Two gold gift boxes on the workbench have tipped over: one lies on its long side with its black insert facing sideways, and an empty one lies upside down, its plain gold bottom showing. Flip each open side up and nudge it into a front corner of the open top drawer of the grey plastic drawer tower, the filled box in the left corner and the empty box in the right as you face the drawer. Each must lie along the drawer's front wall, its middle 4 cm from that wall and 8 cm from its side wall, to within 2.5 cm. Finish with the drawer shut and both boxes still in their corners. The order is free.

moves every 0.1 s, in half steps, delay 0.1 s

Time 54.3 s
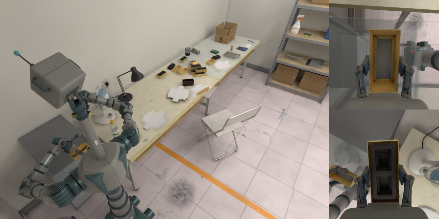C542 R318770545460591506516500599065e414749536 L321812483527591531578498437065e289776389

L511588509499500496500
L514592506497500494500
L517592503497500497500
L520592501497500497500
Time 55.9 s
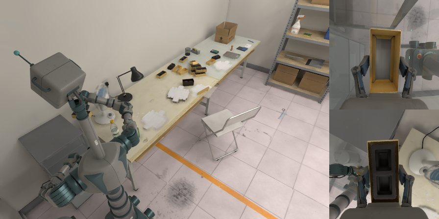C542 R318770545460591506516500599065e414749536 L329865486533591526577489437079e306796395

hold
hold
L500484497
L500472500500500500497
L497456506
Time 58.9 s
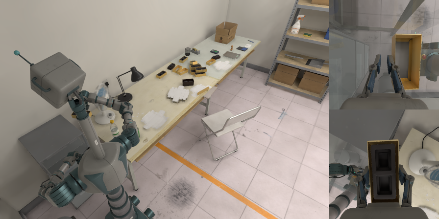C542 R318770545460591506516500599065e414749536 L326861490529591529578495437016e306794396

L483432499
L483418494
L481406488
L479400484
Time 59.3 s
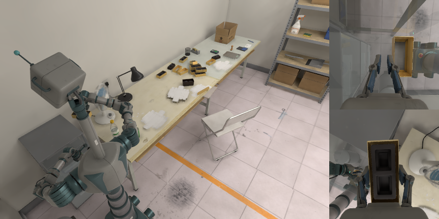C542 R318770545460591506516500599065e414749536 L322846490529591529578495437016e300789395

L479398481
L481398482
L479398484
L478400482497498500504
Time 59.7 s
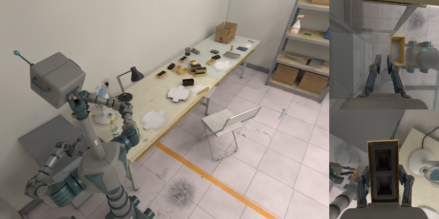C542 R318770545460591506516500599065e414749536 L318825487529591529578495437016e293781391

L468408481497496500500
R500498494 L455420479500490500513
R499502484500496500500 L439438475500482500500
R495508469500490500500 L423452471500476500516
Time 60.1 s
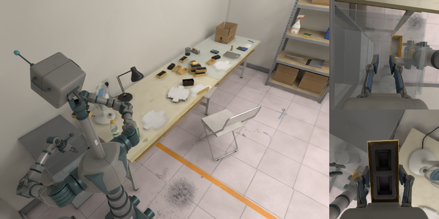C542 R317770544460591506516500599065e414749536 L310807483527591531581495442032e287772389

R492516447500480500500 L412464470501472501500
R488526429500472500500 L406468470500468503517
R484532416500468500500 L403470467500466503500
R482536407500466500500 L403470467500466503517
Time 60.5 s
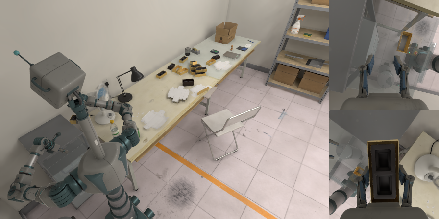C542 R315775533459591500500500600065e414752535 L291799477519592536592496461056e283767380

R483538403500464500500 L405470469501468501500
R483536403500462500500 L406470470503468503518
R483536403500462500500 L405472469501468504500
R485538405500464500500 L405470469500468503516
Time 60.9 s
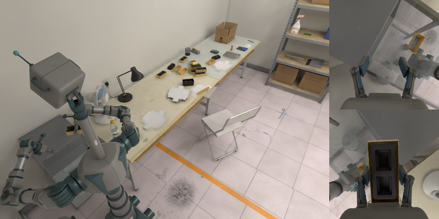C542 R311784513461591489473500596065e409757533 L270794470508591540599498484082e280763373

R486538406500464500500 L413472472500470503500
R486536406500464500500 L424476475500472503507
R485536405500464500500 L444480481500480503500
R484536408500466500500 L464484488500486503500
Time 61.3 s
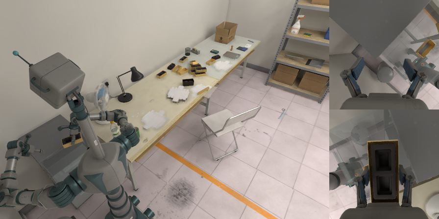C542 R308793492465592479448500586065e402762529 L252788465499591541600499505096e279759369

R484538408499468501500 L483490494
R487538408499470501500
R487534413500474500500
R488528426500478500500
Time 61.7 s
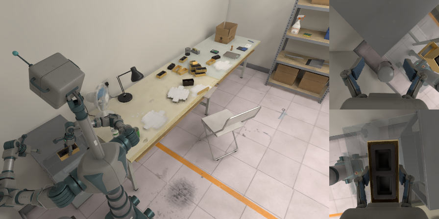C542 R304801472471591472430500571065e393767522 L249787463496591540600500510096e278757369

R493520446500484500500
R497512465499490501500
R501504483499494501500
hold
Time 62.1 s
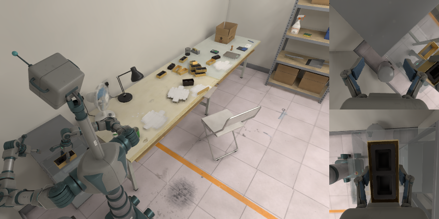C542 R302806461474591469422500563065e386770516 L248787463496591540600500510096e278757369

hold
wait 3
R504496502
R506496503 L507496502
hold
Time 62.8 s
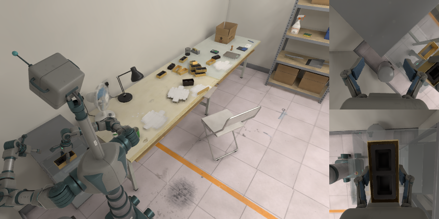C542 R302806461474591468422500563065e386770516 L249787463496591540600500510096e278757369

hold
L503498500
hold
R501502499
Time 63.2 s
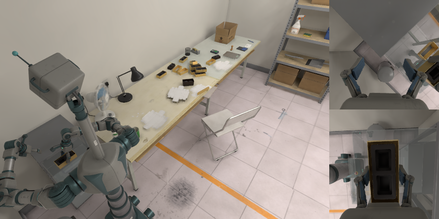C542 R303806462474591468422500563065e387770516 L249787464496591540600500510096e278757369

R502514496
R499532490499500499500
R498554483497500497500
R496574479496500496500
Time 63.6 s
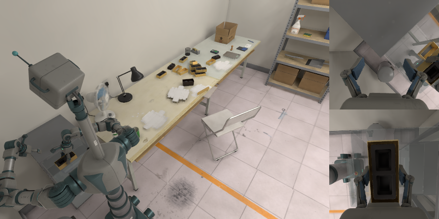C542 R302808461475591468422500563065e386772515 L249787464496591540600500510096e278757369

R495586477496500496500
R497590476497502497500
R499592476497500497500
R501592477497500497500
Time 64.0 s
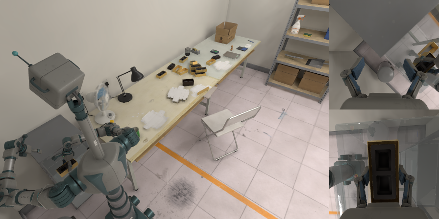C542 R301828456478591465422505563065e385780509 L249787464496591540600500510096e278757369

R502592479497500497500
R502590482497502497500 L503496500
R503582486
R503568486499500499500
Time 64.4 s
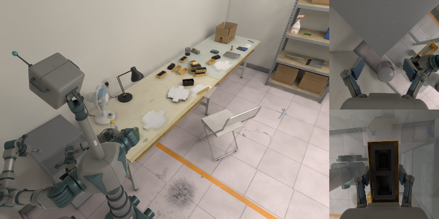C542 R300848451481591463423509563065e385788502 L249787464496591540600500510096e278757369

R505552490
R504540493
R503528497
R503520497
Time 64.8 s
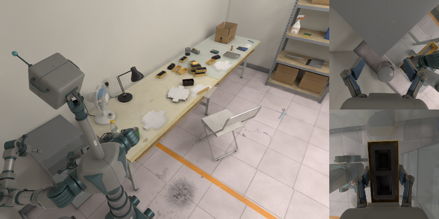C542 R301861449482591463423510562065e384792496 L249787464496591540600500510096e278757369

R503512497
R503506500499500501515
hold
hold
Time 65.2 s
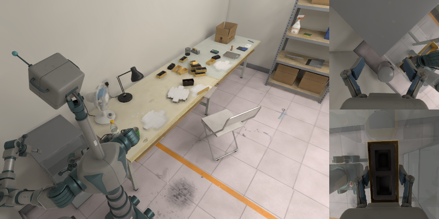C542 R301865448482591463422510562066e384794495 L249787464496591540600500510096e278757369

hold
hold
hold
R501486499
R500472500500500500497
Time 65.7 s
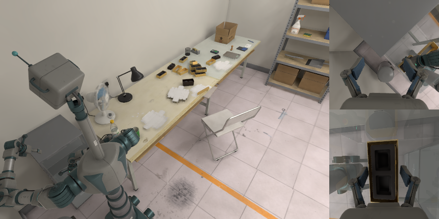C542 R301865448482591462422510562080e384794494 L249787464496591540600500510096e278757369

R496456501
R491448505501500501478
R480450514503500503500
R470462523504500504460
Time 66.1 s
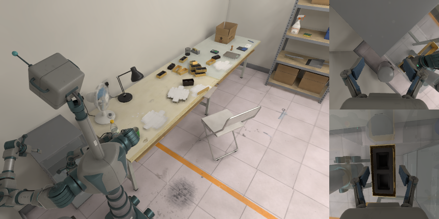C542 R299858449481591463423510563070e384791497 L249787464496591540600500510096e278757369

R461480531504500504500
R458496537504500504466
R464516531
R474530522
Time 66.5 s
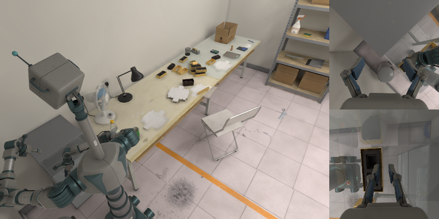C542 R291854455479591465422506563016e379787496 L249787464496591540600500510096e278757369

R490540510
R504540499
R516526491
R525510485
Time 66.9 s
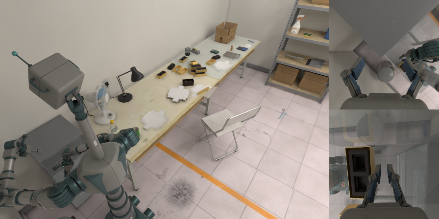C542 R288862457479591465422506563016e376788490 L249787464496591540600500510096e278757369

R526500484
R527498482
R526498481
R525498482
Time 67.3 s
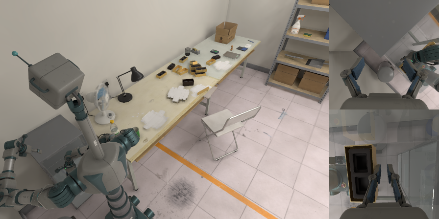C542 R292864454478591466422505563016e379790492 L249787464496591540600500510096e278757369

R519496485
R514496492
hold
R504496499
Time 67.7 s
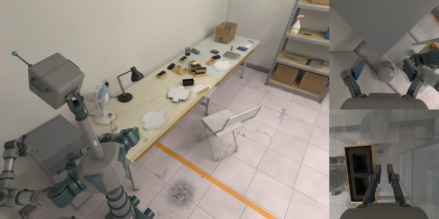C542 R296864451478591466422505563016e382792494 L249787464496591540600500510096e278757369

hold
hold
R501490501e497504494
R498480504
R496466507
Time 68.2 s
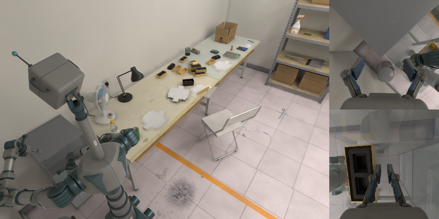C542 R296863451478591466422505563016e382792494 L249787464496591540600500510096e278757369

R494448511
R498430516
R504416519
R509404522
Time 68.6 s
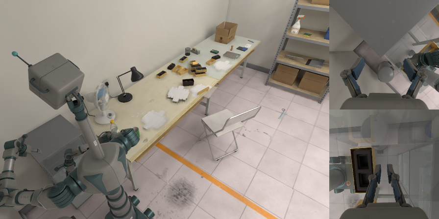C542 R295853453478591466422505563016e382788498 L249787464496591540600500510096e278757369

R513400523
R515398522
R514396520
R514396520
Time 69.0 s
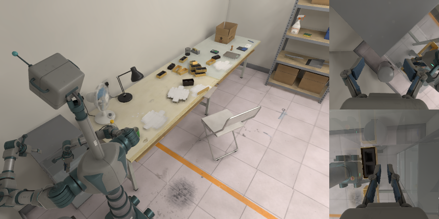C542 R297833458478591466423505563016e384781507 L249787464496591540600500510096e278757369

R518400519
R528412512500504500500
R541428503500510500495
R563452488500518503500
